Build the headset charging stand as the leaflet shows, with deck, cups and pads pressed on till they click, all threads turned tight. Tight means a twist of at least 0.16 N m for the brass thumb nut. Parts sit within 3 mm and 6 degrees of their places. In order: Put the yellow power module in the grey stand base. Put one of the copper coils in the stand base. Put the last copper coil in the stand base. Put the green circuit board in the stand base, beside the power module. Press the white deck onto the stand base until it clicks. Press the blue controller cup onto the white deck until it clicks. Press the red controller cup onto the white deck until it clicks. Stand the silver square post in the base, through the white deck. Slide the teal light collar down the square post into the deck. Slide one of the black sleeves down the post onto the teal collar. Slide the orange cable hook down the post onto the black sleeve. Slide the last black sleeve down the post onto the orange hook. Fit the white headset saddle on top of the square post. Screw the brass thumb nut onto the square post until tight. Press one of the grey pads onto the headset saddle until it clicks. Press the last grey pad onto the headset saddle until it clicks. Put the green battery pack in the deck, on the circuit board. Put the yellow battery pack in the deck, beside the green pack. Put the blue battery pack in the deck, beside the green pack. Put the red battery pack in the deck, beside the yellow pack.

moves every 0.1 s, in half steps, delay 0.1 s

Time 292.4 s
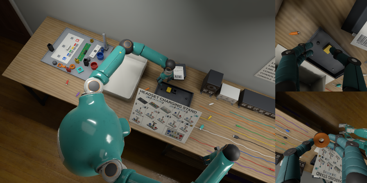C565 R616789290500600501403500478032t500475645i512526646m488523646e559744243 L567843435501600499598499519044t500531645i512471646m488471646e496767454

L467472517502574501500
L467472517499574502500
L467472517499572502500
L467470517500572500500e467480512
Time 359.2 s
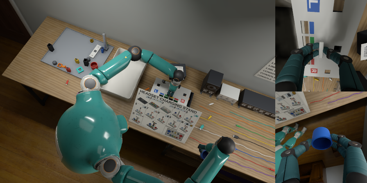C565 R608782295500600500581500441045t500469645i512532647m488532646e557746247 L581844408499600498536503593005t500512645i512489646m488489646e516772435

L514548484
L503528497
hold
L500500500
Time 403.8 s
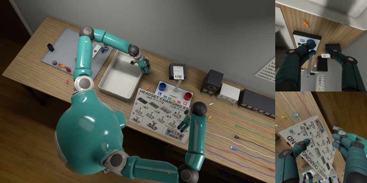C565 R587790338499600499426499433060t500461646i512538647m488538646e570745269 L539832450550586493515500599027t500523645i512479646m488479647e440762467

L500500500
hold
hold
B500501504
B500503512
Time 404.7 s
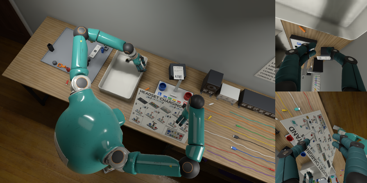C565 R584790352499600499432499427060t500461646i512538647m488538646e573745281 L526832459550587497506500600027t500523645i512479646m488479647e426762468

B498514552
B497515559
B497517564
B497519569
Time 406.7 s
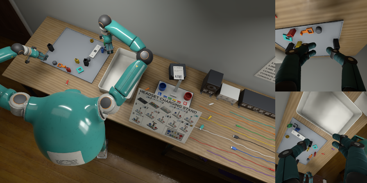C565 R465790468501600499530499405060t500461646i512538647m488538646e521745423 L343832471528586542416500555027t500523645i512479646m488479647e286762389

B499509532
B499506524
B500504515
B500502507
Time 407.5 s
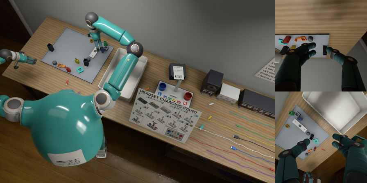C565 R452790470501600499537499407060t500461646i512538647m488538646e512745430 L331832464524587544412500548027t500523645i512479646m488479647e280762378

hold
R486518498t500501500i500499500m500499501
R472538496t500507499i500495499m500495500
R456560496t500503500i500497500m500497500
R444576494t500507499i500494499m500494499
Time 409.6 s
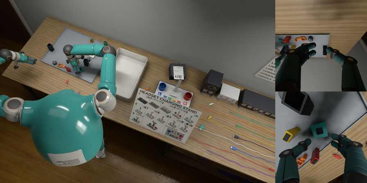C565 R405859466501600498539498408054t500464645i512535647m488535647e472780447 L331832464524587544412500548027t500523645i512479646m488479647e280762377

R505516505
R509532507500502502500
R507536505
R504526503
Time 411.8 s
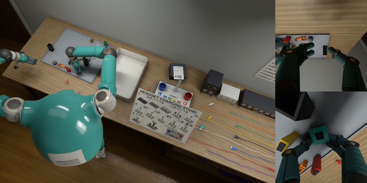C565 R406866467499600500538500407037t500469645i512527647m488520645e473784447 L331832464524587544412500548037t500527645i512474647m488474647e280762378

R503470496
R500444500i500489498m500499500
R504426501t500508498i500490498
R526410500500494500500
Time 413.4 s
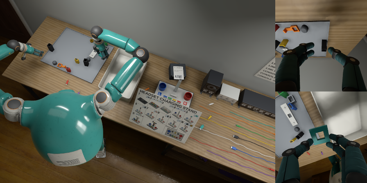C565 R462806464501600499575499434037t500471645i512529647m488521646e525751422 L339836490525587543412501548037t500527645i512474647m488474647e294771403

R589438496498480498500 L536524610502498500500
R563478496498486500500i500489498 L522538574
R534512499500492500500 L511544538
R514520500500496498500 L502532514
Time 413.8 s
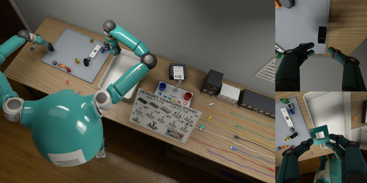C565 R479797463501600499583499444036t500471645i512528647m488519646e532750414 L346842510524587543412501548037t500527645i512474647m488474647e308779416

hold
Ri500491498m500499500
hold
Rt500507499 L500504500
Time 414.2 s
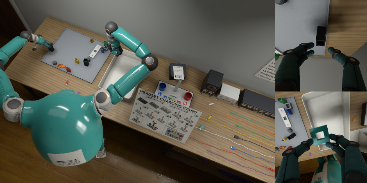C565 R480799463502600500583498445036t500471645i512528647m488519646e532750414 L346845511524587544412500547037t500527645i512474647m488474647e308780416

L500514500500502500500
Rt500506499i500492498 L502526498500504502500
Rm500500499 L502530498500504500500
Rt500505499i500493498m500501500 L500528500500502500500
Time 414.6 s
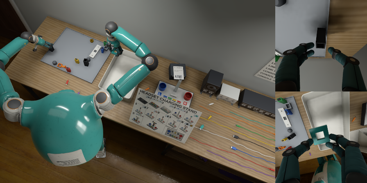C565 R480799463502600500583498445036t500471646i512528647m488519646e532750414 L346849511524587543413500549037t500527645i512474647m488474647e309782417

L500526500
Rt500506499i500491498m500499500 L502520500
Ri500490498 L500510500
Rt500507499
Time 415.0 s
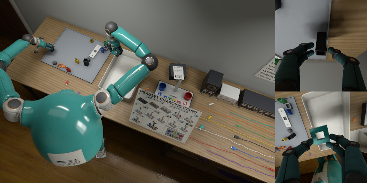C565 R480799463502600500583498445036t500471646i512529647m488520646e532750414 L346853511525587543413500549037t500527645i512474647m488474647e310785417

hold
Ri500492498
Rt500505498m500501500 Lt500496500i500504500m500504500
Rt500505499i500493499 Lt500488500i500512500m500512500
Rt500504499
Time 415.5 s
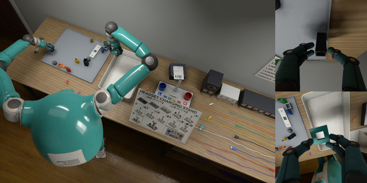C565 R480799463502600500583498445036t500471646i512529647m488520646e532750414 L346854511525587543413500549032t500525645i512476647m488476647e310785417

Rt500506499i500491498m500499500 Lt500497499i500503499m500503499
Ri500490498 Lt500493496i500505497m500505497
Lt500488494i500508496m500508496
Ri500491498 L500498500
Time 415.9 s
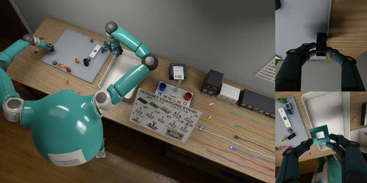C565 R480799463502600500583498445036t500471646i512528647m488520646e532750414 L346854511525587543413500549024t500521645i512480646m488480646e310785417

Ri500492498 L500484500t500488496i500509497m500509497
L503466496
Rt500505499i500493498 L506448487500502500500e483460492
Rm500501500 L512436471500504500500
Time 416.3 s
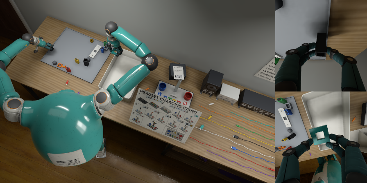C565 R480799463502600500583498445036t500471646i512528647m488520646e532750414 L346849510525587543413500550023t500520644i512480646m488480646e308780416

L518418454500508500500
Ri500491498 L524406441500510500500
Rt500506499i500490498m500499500 L525402435500510500500
Rt500507498m500498500 L527402433498510500500
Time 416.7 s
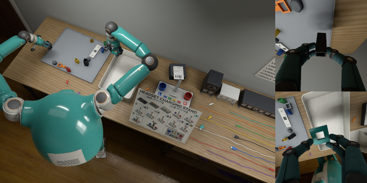C565 R480799463502600500583498445036t500471646i512529647m488520646e532750414 L350831499526587542416499554023t500520645i512480646m488480646e300768409

L528400431498512500500
Ri500492499m500499500 L528402431498512500500
Rt500506499 L528400431498510500500
L529400433498510498500
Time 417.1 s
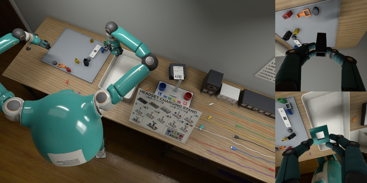C565 R480799463502600500583498445036t500471645i512529647m488519646e532750414 L357807483530587540421499561023t500520645i512480646m488480646e294757401

Rt500505499i500492498m500500499 L527406435500510498500e490456468
Rm500501500 L524418441500510500500e496458473
Rt500504499i500493498 L518458456498508500500
Ri500492498 L512502473
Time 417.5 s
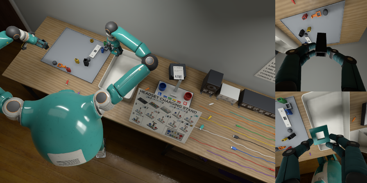C565 R480798463502600500583498445036t500471646i512529647m488520645e532750413 L362791471532586538425499566023t500520645i512480646m488480646e292749395

Rt500505499i500490498m500499500 L506516489498502500500
R500500500t500506499
Rt500507499 L500500500
Ri500491498
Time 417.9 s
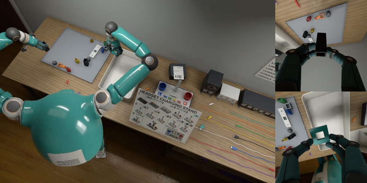C565 R480799463502600500583498445036t500471646i512528647m488519646e532750413 L363793469533587537426500567023t500520645i512480646m488480646e292750394

Rt500506498i500492498
Ri500493498 B499498500
Rt500504499i500493499m500501500 B497495500
Rt500505499i500491498 B495492500
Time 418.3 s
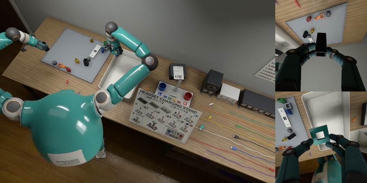C565 R480799463502600500583498445036t500471645i512529647m488520646e533750413 L363793468533587537426500567023t500520645i512480646m488480646e293750394

Rt500507499i500489498m500499500 B493488500
Rm500498500 B491485500
B490482500
Ri500491498m500499500 B488479500
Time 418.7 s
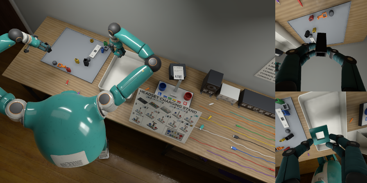C565 R486799460502600500583498445036t500471646i512528647m488519646e540750410 L369793466533587537426500567023t500520645i512480646m488480646e299750391

Rt500506499i500492498m500501500 B486476500
Rt500505499i500493499 B484474500
Rt500504499i500494499m500502500 B483471501
B482469501
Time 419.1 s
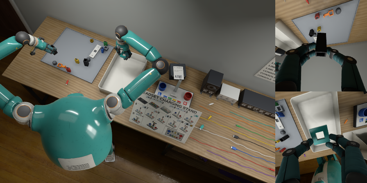C565 R498799456502600500583498445036t500471646i512528647m488520646e552750405 L380793461533587537426500567023t500520645i512480646m488480646e311750386

B481467500
Ri500493498m500499500 B480465500
Rt500505499i500491498 B478464500
B477462501
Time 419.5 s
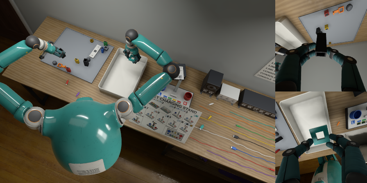C565 R513799449502600500583498445037t500470646i512528647m488520646e568750399 L396793455533587537425500567023t500520645i512480646m488480646e327750379

Rt500506499 B478462501
Ri500492498 B477461501
Ri500493498 B477461500
B477461500
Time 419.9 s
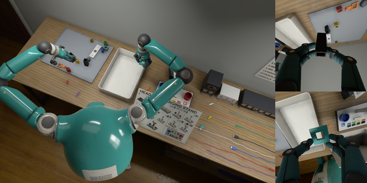C565 R531799442502600500584498445036t500471646i512528647m488520646e586750392 L413793447533587537425500567023t500520645i512480646m488480646e345750371

Rt500505499 B477461500
B478462500
B478463500
B479463501
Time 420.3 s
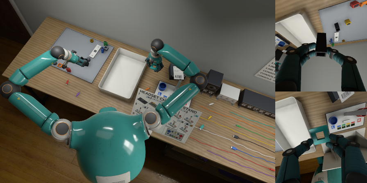C565 R549799434502600500584498445036t500471646i512528647m488520646e604750384 L432793439533587537425500567023t500520645i512480646m488480646e363750364

B480465501
B480467500
B482469500
B483471500
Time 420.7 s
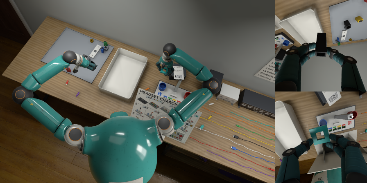C565 R565799428502600500584498445036t500471646i512528647m488520646e619750378 L448793433533587537425500566023t500520645i512480646m488480646e379750358

B484474501
B486476500
B488479500
B489482500
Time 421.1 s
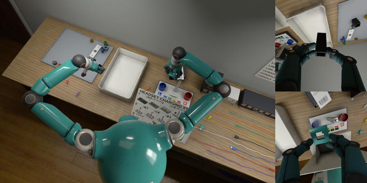C565 R577799423502600500584498445036t500471646i512528647m488520646e630750373 L459793428533587537425500566023t500520645i512480646m488480646e390750353

B491485501
B493488500
B495492500
B497495500
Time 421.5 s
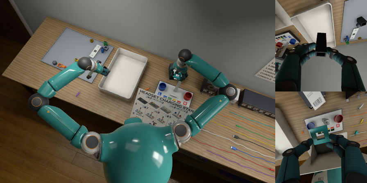C565 R583799420502600500584498445036t500471646i512528647m488520646e636750371 L466793425532587537425500566023t500520645i512480646m488480646e396750350

hold
hold
R512510504502500498500
R525520506505500497500
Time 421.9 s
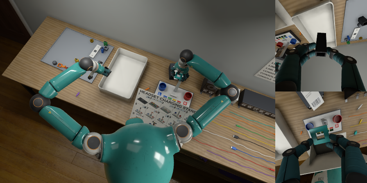C565 R584799420502600500584498445036t500471646i512528647m488520646e637750370 L466793425533587537425500566023t500520645i512480646m488480646e396750350

R532532505505502497500
R531540507505502497500
R521542505
R508536503
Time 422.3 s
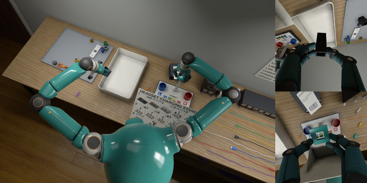C565 R590806422505600503583498444036t500471646i512528647m488520646e640753368 L467793425533587537425500566023t500520645i512480646m488480646e396750350

R502522500
hold
hold
hold
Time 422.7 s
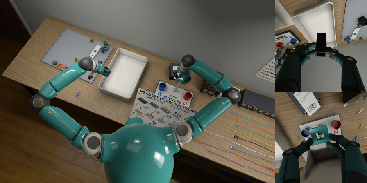C565 R591810422505600503583498444036t500471646i512528647m488520646e640753368 L466793425533587537425500566023t500520645i512480646m488480646e396750350

R502510500499500506500
R504522501499500510500
R504524501
R500520500
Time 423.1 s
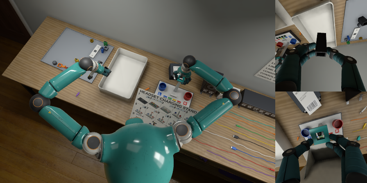C565 R591814422501600503583501444036t500471646i512528647m488520646e641754366 L467793425533587537425500566023t500520645i512480646m488480646e396750350

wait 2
R500500500
R500500500
hold
R500502500
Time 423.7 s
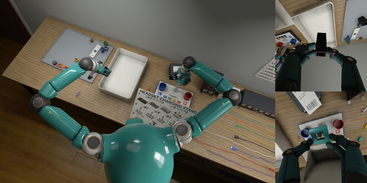C565 R591815422501600503583501444036t500471646i512528647m488520646e641755366 L466793425533587537425500566023t500520645i512480646m488480646e396750350

R500504500
R500508500
R500512500
hold
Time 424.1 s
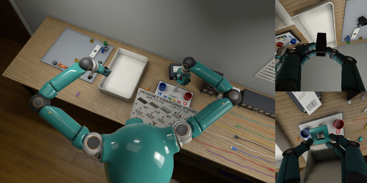C565 R591817422501600503583501444036t500471646i512528647m488520646e641755366 L466793425533587537425500566023t500520645i512480646m488480646e396750350

hold
hold
R500514500489500505500
R500528502480500509500
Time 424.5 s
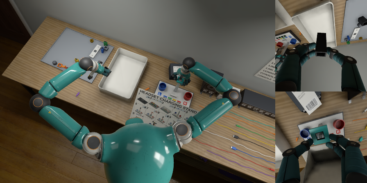C565 R591818422500600500583500445036t500471646i512528647m488520646e641756367 L466793425533587537425500566023t500520645i512480646m488480646e396750350

R501538504472498510500
R503542505468498512500
R501548504466500513500 Lt500490497i500510497m500510497
R501548504465500515500
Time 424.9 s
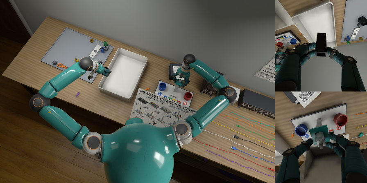C565 R591827422491597477584495446036t500471646i512528647m488520646e637761374 L466793425533587537425500566023t500520645i512480646m488480646e396750350

R501548504465500515500e470532540
R503552505466500513500
R501554504470498512500
R500558502474498510500
